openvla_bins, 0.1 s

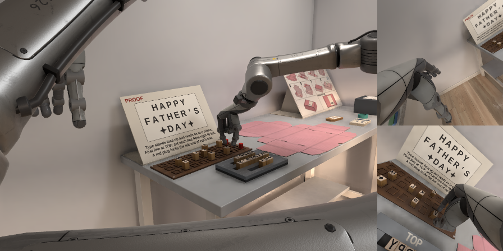R 135 53 1004, 5 97 24, -63 -16 76, 10, tips 16 32 134, 17 69 135, 7 47 80, -11 43 72. L -180 -20 442, 5 97 25, 68 15 -72, 104, tips 9 10 133, 25 -112 135, 6 -113 135, -11 -113 131. Base. Camera 364, -5 -97 -25

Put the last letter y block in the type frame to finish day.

128 128 128 128 128 128 24 128 128 128 128 128 128 128 128 128 128 128 128 128 128 128 128 128 128 255 128 128 128 128 128 128 128 128 128 128 128 128 128 128 128
